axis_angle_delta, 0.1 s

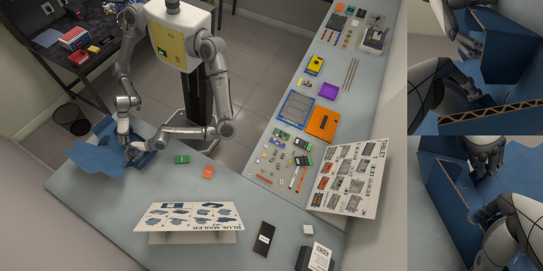R 530 -43 14, 6 3 -100, 85 52 6, 104, tips 8 -14 131, 25 113 135, 7 112 135, -11 113 131. L 631 90 58, 73 -8 -68, 0 99 -12, 0, tips 17 -41 134, 26 -54 135, 7 -56 135, -11 -58 132. Base. Camera 753 657 1092, -40 -28 -87, -57 82 0

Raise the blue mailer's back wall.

right position: -0.1 -0.2 -1.6; rotation: -0.25 0.95 -0.19 1.5; gripper: 9.5; thumb: 0.1 0.8 0.2; index: 0.0 0.0 0.0; middle: -0.2 -1.2 0.2; ring: 0.0 0.0 0.0
left position: -1.0 0.0 -0.9; rotation: -0.74 -0.34 0.58 1.7; thumb: -0.1 -2.9 -1.3; index: -0.3 0.8 -0.3; middle: -0.1 0.9 -0.5; ring: 0.0 0.8 -0.4
base: 0.0 0.0 0.0
